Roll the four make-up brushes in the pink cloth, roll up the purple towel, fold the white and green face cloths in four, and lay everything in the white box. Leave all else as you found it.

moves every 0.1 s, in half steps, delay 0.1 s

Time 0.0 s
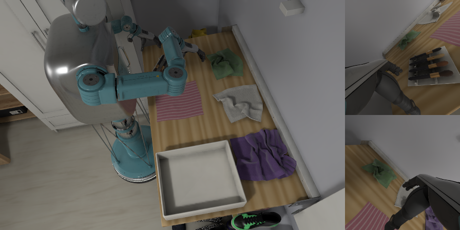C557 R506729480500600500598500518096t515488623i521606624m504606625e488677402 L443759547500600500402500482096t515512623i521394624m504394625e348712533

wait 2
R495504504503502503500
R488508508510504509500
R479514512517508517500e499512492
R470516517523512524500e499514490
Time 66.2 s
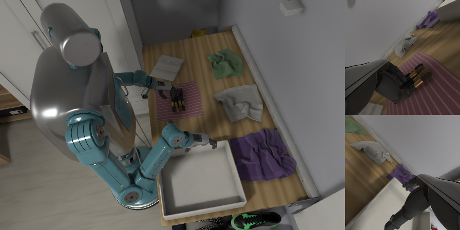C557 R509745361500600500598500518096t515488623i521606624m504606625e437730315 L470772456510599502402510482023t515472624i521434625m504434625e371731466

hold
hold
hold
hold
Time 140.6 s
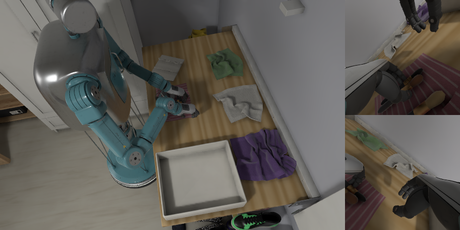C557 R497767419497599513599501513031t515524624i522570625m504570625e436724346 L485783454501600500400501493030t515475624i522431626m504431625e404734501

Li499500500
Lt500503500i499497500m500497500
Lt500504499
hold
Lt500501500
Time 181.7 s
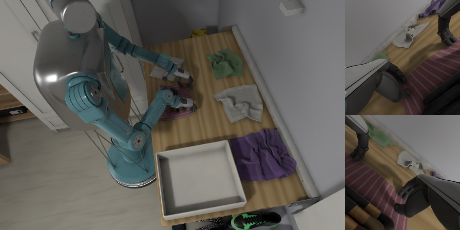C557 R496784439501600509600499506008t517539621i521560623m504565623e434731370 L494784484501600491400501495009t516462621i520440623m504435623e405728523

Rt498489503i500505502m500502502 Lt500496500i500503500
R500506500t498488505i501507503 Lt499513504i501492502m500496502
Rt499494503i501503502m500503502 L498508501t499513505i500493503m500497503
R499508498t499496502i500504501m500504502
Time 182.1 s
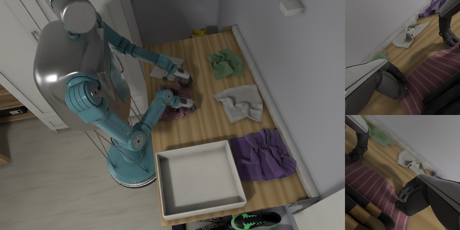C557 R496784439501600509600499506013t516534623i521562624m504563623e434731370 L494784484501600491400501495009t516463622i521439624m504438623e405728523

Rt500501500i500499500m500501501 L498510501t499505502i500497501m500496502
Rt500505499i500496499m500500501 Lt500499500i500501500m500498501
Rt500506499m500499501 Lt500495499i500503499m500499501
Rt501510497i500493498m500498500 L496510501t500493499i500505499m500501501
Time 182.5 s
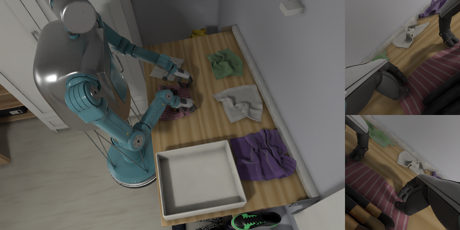C557 R496784439501600509600499506008t516538623i521559624m504563623e434731370 L494784484501600491400501495011t516464623i521438625m504438624e406728522

Rt501510496i500493498m500497500 Lt501491497i500506498m500502500
Rt501511496i499493498m500496500 L496508501t501487495i500509497m500504499
Rt501507497 L496508501t501490496m500503500
R500500500500500500500t499488504i500505502m500504503 L500500500500500500500t500495498i500503499m500501500
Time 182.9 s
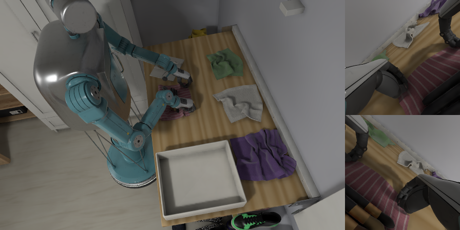C557 R496784439501600509600499506000t516546620i520555623m504558622e434731370 L494784484501600491400501495000t516454620i521444623m504442622e405728523

Rt500492504i500504502m500505503 Li499503499m500500501
Rt500500501i500499500m500502502 Lt501496499i499504499
Rt501512496i500492498m500498500
Rt501514495i500491497m500497499 Li500505499m500501500
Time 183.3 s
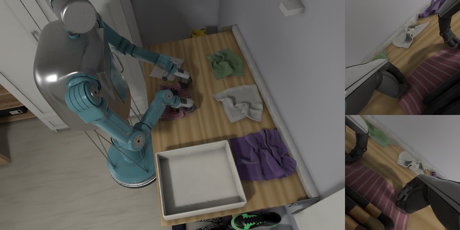C557 R496784439501600509600498506000t516543622i521555624m504559624e434731370 L494784484501600491400501495000t516454620i520444623m504442623e405728522

Rt499491503i501505502m500501502 Lt499513504i501495502m500497502
Rt499488503m500504502 Lm500496503
R500502500m500505503 Lm499495503
Rt500493501i500504501m500505503 Lt500506501i500498501m499495503
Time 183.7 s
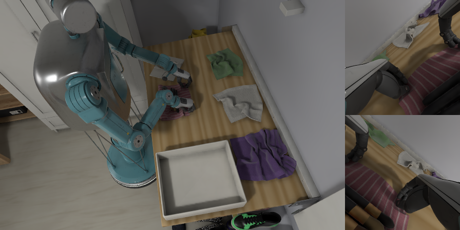C557 R496784439501600509600498506007t515537624i521559625m504559624e434731370 L494784484501600491400501495008t515464624i521440625m504441624e405728523

Ri500502500 Lt500503501i500501501m499497503
R500506500 L501506502i500501500
R500508500t500501501i500498500m500501502 L501508502t500499501i500503500m500499502
Rt501506499i500495499m499500500 Lt501493498i500505498m500501499
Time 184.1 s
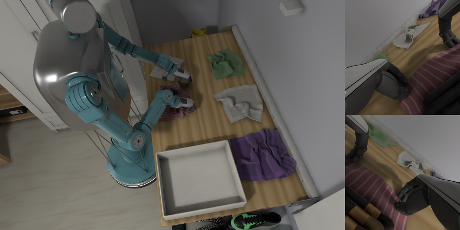C557 R496784439501600509600498506011t515534624i521561625m504558625e434731370 L494784484502600491400501495010t515467625i521440626m504442625e405728523

Rt501513496i499491497m500498499 L498510501t501487496i499508497m500503499
Rt502517494i499488496m500495498 Lt501487496i499508498m500504499
Rt501514495 Lt501490497i500506499
Rt502515494i499490496m500496499 L498508501t502488495i500508497m500503499
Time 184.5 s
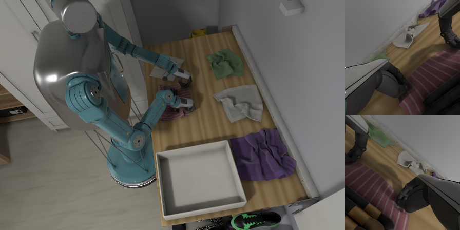C557 R496784439501600509600498506000t515544622i521553624m504554623e434731370 L494784484502600491400501495000t515457622i521447624m504447623e405728522

Rt502513494 Li500508496
R500500500t502512495m500498500 L500500500500500500500t500504502i500499501m500497502
Ri500490496m500498500 Lt501499500i499502499m500499501
Rt503512495 Lt501492497i499507497m500501500
Ri500489496m500498499 Lt502488495i499509496m500503499
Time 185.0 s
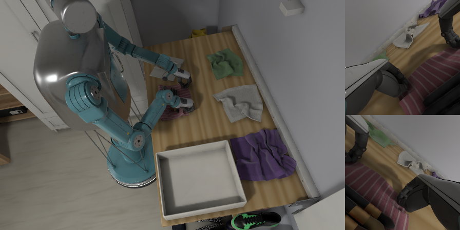C557 R496784439501600509600499506000t515546621i520553624m504552623e434731370 L494784484502600491400501495000t515457623i521447624m504447623e405728522

hold
Rt502509497i499491497m500498500 Lt500507502i500497501m500496502
Rt502506498i499494498m500500501 Lm500494503
Rt501503499i500496499m500501501 Li500497501m500494503
Rt501502500i500497499 Lt501504502m500494503
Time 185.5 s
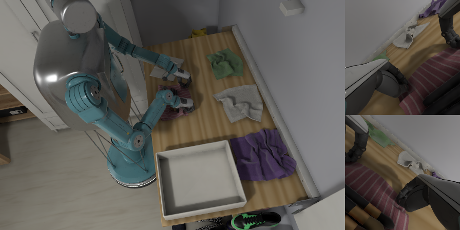C557 R496784439501600509600499506000t515545622i521553625m504552623e434731370 L494784484502600491400501495000t515460623i521445625m504446624e405728522

R502504499t501500500i500498499m500502501 L500504500t501503501m500494503
R503506501t501497501i499500500 L500506500t500501501i500500501m500497502
R501506502t500495502i500502501m500503502 L500508500t501498500i500501500m500499501
Rt500495502m500504502 Lt501493498i500504499m500501500
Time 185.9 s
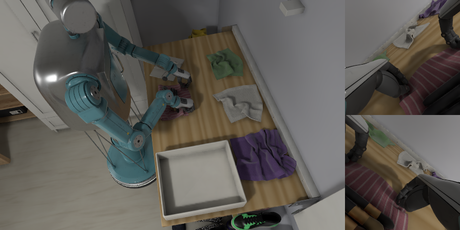C557 R496784440501600509600498506000t515542623i521553625m504552623e434731370 L494784484502600491400502495002t515462624i521444626m504445625e405728522

R500508500t500495502i501503501m500504502 L500510500t501493498i500505498m500502500
Rt500498501i500499500m500501502 Lt501493498
Rt501502501i500496500m500498501 Lt501486494i499509496m500504498
Rm500497501 Lt503476488i499515493m500507497
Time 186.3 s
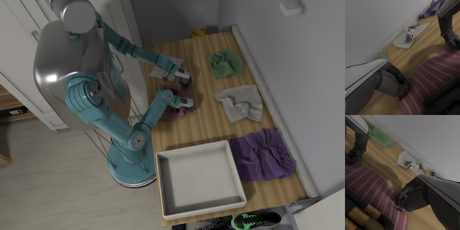C557 R496784440501600509600498506000t515542624i521554625m504553624e434731370 L495784484502600491400502495000t515457623i521447624m504448624e406728522

R497508499t501504500i500495500m500497501 Lt504474487i499518492m500507497
Rt501505500i500494499m500496501
Rm500496500 L498508501
Rt502512496i499490497m500497499 Li500518491m501506497
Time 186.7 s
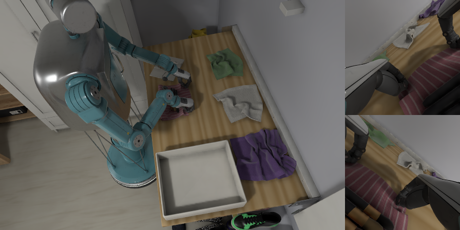C557 R496784440501600509600498506000t515542625i522552626m504549625e435731370 L495784484502600491400502495000t514453622i519447625m504450623e405728522

R500500500500500500500t503527489i497482492m501492496 L500500500500500500500t505476487
Rt505537482i496476488m501489494
R503500501
hold
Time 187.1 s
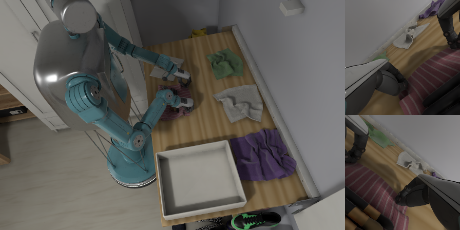C557 R496784440501600509600498506000t514547624i523549625m504547625e434731370 L495784484502600491400502495000t514453622i520447625m504450623e405728522

hold
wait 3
Rt501497500i499501500m500504501
Rt500495500i500502501m499504501
Rm499504501 L500502500
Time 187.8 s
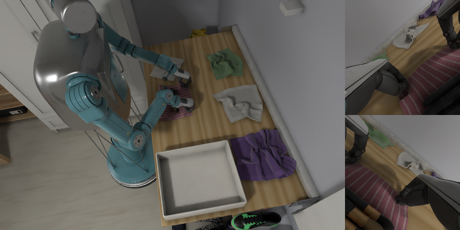C557 R496784440501600509600498506000t514544625i522552626m504549625e434731370 L495784484502600491400502495000t514453622i520447625m504450623e405728522

R500504500t503531485i497477489m501490495 L500504500
R500508500t504535483i496474487m501487494 L500508500
R500510500 L500510500
R500512500t506532484i497476487m501488494
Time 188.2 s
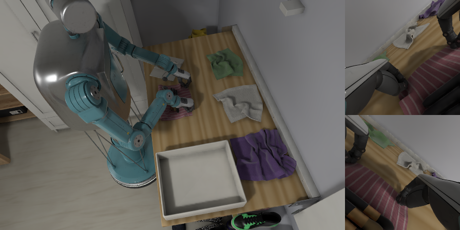C557 R497784440502600509600497506000t515547624i522551626m507547625e434731370 L495784484503600491400503495000t513453622i520448624m504451623e405728522

R500510500
Ri496475487
R499508496t506531484i496477488 L500508500
Rm502490495
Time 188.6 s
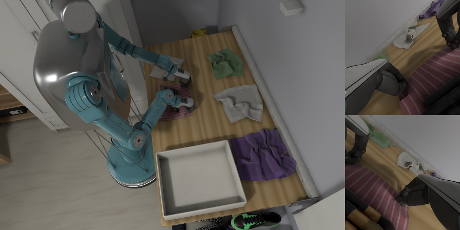C557 R497784440502600509600497506000t513550623i522549625m503546624e435731370 L495784484503600491400503495000t513453622i520448624m504451623e405728522

hold
R497510499
hold
hold
hold
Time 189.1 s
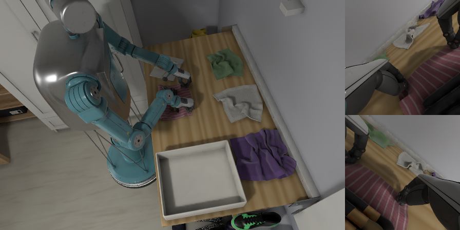C557 R497784440502600509600497506000t515550624i523549625m505546624e434731370 L495784484503600491400502495000t513453622i520448624m504451623e405728522

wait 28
R497506499 L500504500
R497500499t503527486i495479489m500491495 L500498500t505480490i500516493m501505498
R500494500t503518492i496485493m499495497 L500492500t504486494i500511495m501502499
R500488500t502506497i498493497m500499499 L500486500t502500500i501503499m500497501
R500488500t502490501i499505500m501507501 L500488500t501510502i502497500m500492502
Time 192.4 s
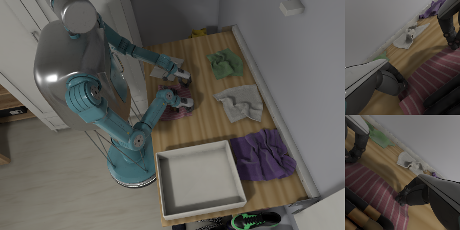C557 R497783440501600509600498506000t514550623i524548625m503547624e434731370 L495783484502600491400502495000t514454622i520446625m505449624e405728522

R500492500t501493502i498502501m500503501 L500492500i501497500m499494501
R502496499t501489501i499504500m500507501 L500494500t501511502i501494500m500492501
R502496499t500490501i499502500 L500494500501500502500t501505501i501497501m500497501
R500496500499500503500t500484501i501508500m499511501 L500496500t500506500i501494500m500494500
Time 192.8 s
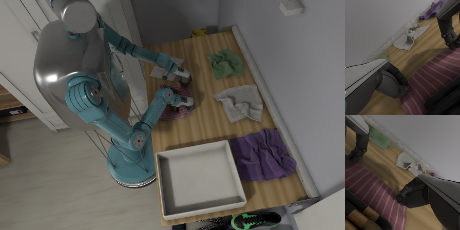C557 R497781440501600509600498506000t514548622i522552625m504549624e435731370 L495781484502600491400502495009t515465624i521441625m504441625e406728523

R500496500t500489502i500504501m499507502 L502496499501500502500t500503500i500497500m500497500
R500496500t500488501i500506500m499509501 Lt500507500i500494500m500494500
R499498498499500503500t500496501i499503500m500504501 L502496499501500502500t500503500i500498500m500498500
Rt500491500i499508499m501508500 Lt500507500i500493500m500493500
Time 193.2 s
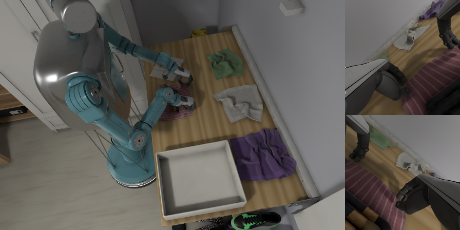C557 R497781440500600509600499506009t514535624i522559626m503559625e435731370 L495781484501600491400501495018t515470624i521437625m504437625e407728523

R500498500499500503500t500497500i499503500m501502500 L501498497501500504500t500502500i500498500m500498500
R500498500499500503500t501494501i499507500m501506500 Lt500507500i500493500m500493500
R502498499499500503500t501498501i499502500m500502500 L502498499503500503500t500502500i500498500m500498500
R502500499499500503500t501493501i500507500m500507500 Lt500507500i500493500m500493500
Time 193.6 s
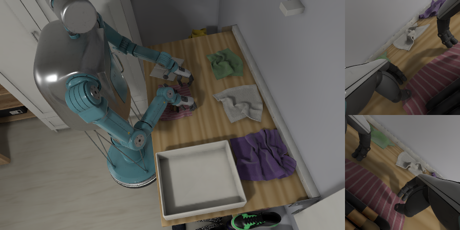C557 R496780439498600508600501506021t514529624i521565626m504565626e436731370 L495780483499600492400499495028t515475624i521431625m504431625e408728522

Rt500490500i500509500m500510500 L502500499501500502500t500506500i500494500m500494500
Ri500509500
hold
hold
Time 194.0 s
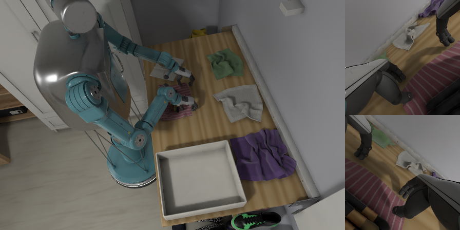C557 R497780439497600507600502506041t515519625i521575626m504575626e436730371 L495780483498600493400498495041t515481624i521425625m504425625e408728522

hold
hold
R500502500 L499502496
R500504500t501500500 L498504494
R498508501 L499508492498498501500
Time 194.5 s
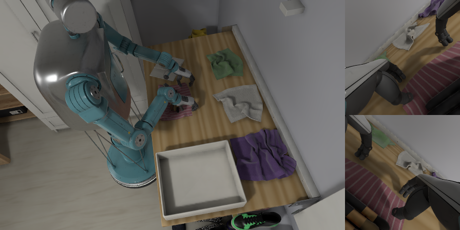C557 R497781439497600507600502506042t515518625i521575626m504575626e436730371 L495780482498600493400498495042t515481624i521425625m504424625e408728522

R497510499498500501500 L500510489498496501500
R499512498 L500512489
R499510498t500501500i500499500m500499500 L499512490497496499500m500501500
R500508500 L499510492
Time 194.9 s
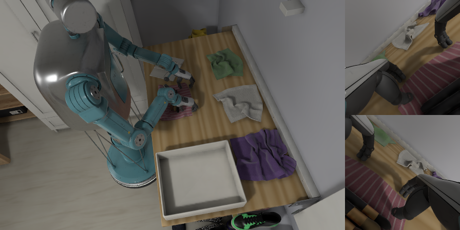C557 R496783439497600506600503506042t515518625i521575626m504575626e436731371 L495783480498600491400498492042t515481624i521425625m504425625e408729519

R500506500 L500506494
L501502496
hold
hold
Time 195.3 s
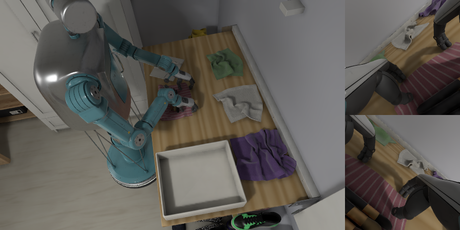C557 R496783439497600506600503506041t515519625i521575626m504575626e436731371 L495783479498600491400498492041t515482624i521425625m504425625e408729518

hold
R500502500 L500502500
R500504500 L500504500
R500506500 L500506500
R498508501m500501500 L500508500
hold
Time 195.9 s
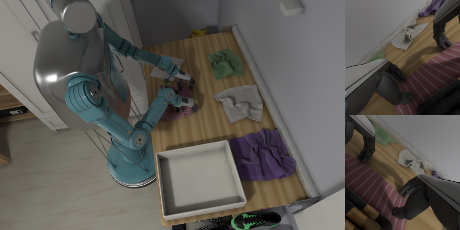C557 R497784439498600506600502506040t515519625i521575626m504574625e436731371 L495784479499600491400498492041t515482624i521425625m504426625e408729518

L497508499m500499501
Rt500503500i500498500m500500501 Lt500498500
Rt500507499i500495499m500499500 Lt501493499i500504499m500501500
Rt500511498i500493499m500497500 Lt501486498i499508499m500503500
Rt500499500i500501500m500499501 Lt501484496i499511498m500505499
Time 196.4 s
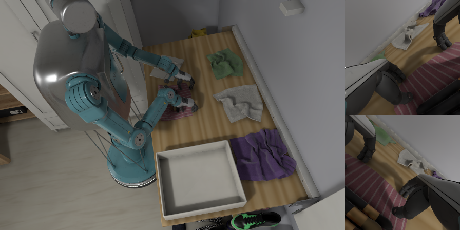C557 R497784439498600506600502506035t515523624i521571625m504574625e435731371 L495784479500600491400499492036t515478624i521427625m504427624e408729518

Rt500498501i500501501m500501501 Lt501486497i500510499m500506500
Rt500501500i500499500m500499500 L496508501t499508502i501497501m500501501
Rt500508499i500494499m500498500 Lm500498502
Ri500494499m500497500 L498508501
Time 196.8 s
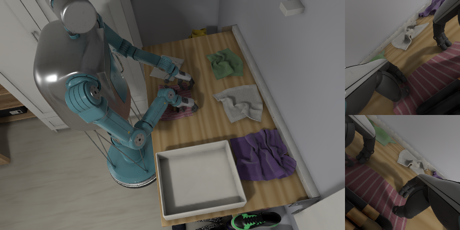C557 R497784439498600506600502506032t515525624i521570625m504574624e435731371 L495784479500600491400499492022t516469623i521433624m504431624e408729518

Rt501510498i500493499m500496500 Lt500503501i500498501m500499503
Rm500496500
R500508500t501508498i500494499m500495500 Lt500499500i500499500m500498501
Rt500504499 Lt501491498i499504499m500501500
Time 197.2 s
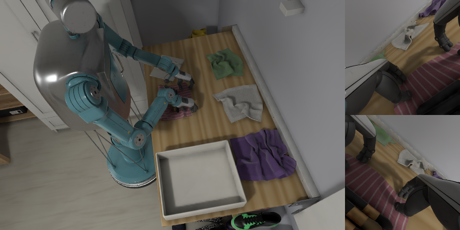C557 R497784439498600506600502506016t516535622i521562624m504571624e436731371 L496784479500600491400499492029t515476624i521430625m504432625e408729518

R497506499t499490502i500506501m500498501 L496508499t501486497i499508498m500502499
R500500500500500500500m500498502 L500500500500500500500t501486497m500503500
Li500505499
Lt500495499i500503500m500503500
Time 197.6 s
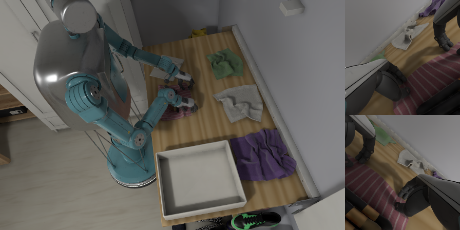C557 R497784439498600506600501506024t515528624i521567625m504567625e436731371 L496784479500600492400499492010t516461621i520438624m504434624e408729518

Li500503500
Rm500500501 Lt500497500i500503500m500503500
Rt500499501m500501501 Lt499512503i501495502m500499501
R500502500i500501500 L500498500t499513503m500497501
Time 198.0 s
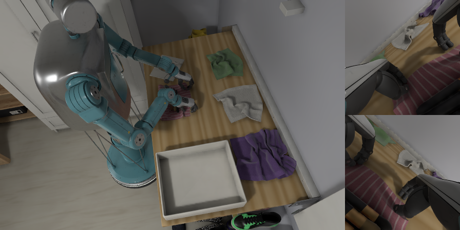C557 R497784439498600506600501506026t515526624i521568625m504567626e436731371 L496784479500600491400499492007t516460622i521440624m504437624e408729518

R500498500t500499500 L500494500t499510502i500496501m500499501
R499490498t500498500i500502500m500503500 L501488502t500507501i500496500m500496501
R499484498t500500499i500500501m500501500 L501484504t500502500i500499500m500500501
R501484496t500498500i500502500m500503499 L501484504t500505500i500496500m500496500
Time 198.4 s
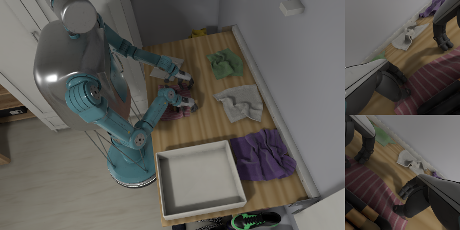C557 R497782439498600506600502506029t515525624i521569625m504569626e436731371 L496782480500600491400499492024t515472624i521434625m504433626e408729518

R501488497t500499500i501500500m500500499 L499488504t500501500i500499500m500500499
R501492496t500497501i500502500m500502500 L498492505t500505500i500496500m500496499
R498496494t500499500i500501500m500501500 L498494505t500501500i500499500m500499500
R495498493t500498500i500503500m500503500 L494496508t500504500i500496500m500496500
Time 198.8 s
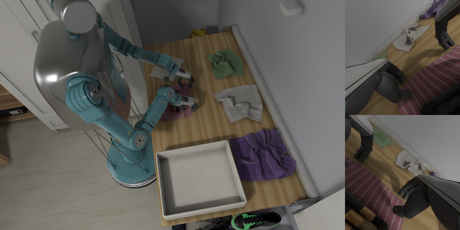C557 R497780438498600506600502506033t515523625i521570625m504570626e436731370 L495780481500600491400499492030t515476624i521431625m504431625e408729520

R495498493t500501500i500499500m500500499 L493498511500502500500t500501500i500499500m500499500
R493498492502500499500t500498500i500502500m500502500 L491498512t500504500i500497500m500496500
R492500490t500499500i500501500m501500500 L490498514t500501500i500499500m500499500
R489500487502500499500t500497500i500503500m500503500 L488498515499502498500t500503500i500497500m500497500
